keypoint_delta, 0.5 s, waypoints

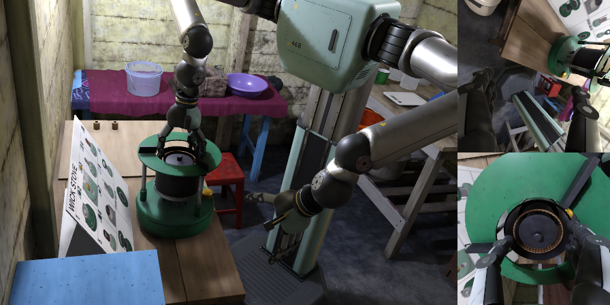R -56 616 989, -6 100 -3, 96 7 26, 96, tips 0 -46 151, 23 63 148, 0 68 146, -23 64 147. L 174 623 719, -36 84 42, -53 -55 64, 126, tips 0 76 145, 23 -74 146, 0 -74 147, -23 -74 146. Base. Camera 846, 7 52 85, 99 -14 0

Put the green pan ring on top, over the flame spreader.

R500502502472499493530502508t500447479i500544475m500507498r500542476 L500500500500500500500500500t500500500i500500500m500501500r500499500 B500500500
